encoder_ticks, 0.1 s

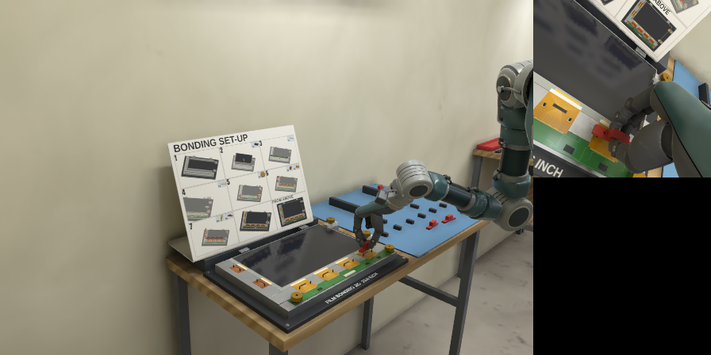R joints -12 13 -10 128 -23 -96 59, 375 -226 63, 0 1 -100, 63 -78 -1, 7, tips 15 35 123, 24 56 125, 7 58 125, -10 42 56, -22 42 50. Torso joints 783. Base. Camera 693 796 565, -5 -95 -30, -100 5 1
1908,2194,1937,3508,1790,951,2718,7,15,35,123,24,56,125,7,58,125,-10,42,56,-22,42,50,783,0,0,2048

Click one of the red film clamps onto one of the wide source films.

1904,2189,1934,3505,1776,954,2730,0,18,53,117,22,47,121,6,49,121,-10,42,57,-21,41,51,783,0,0,2048
